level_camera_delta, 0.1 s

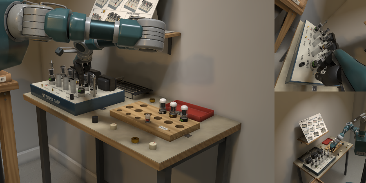R -234 417 1434, 7 99 11, -38 -7 92, 0, tips 14 40 125, 16 57 126, 6 44 66, -10 41 59, -21 38 54. Base. Camera 1361, 0 31 95, 100 -1 0

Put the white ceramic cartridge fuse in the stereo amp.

R462505513503499495500t501508497i501492498m500500499r500500500l501500501 B500500500
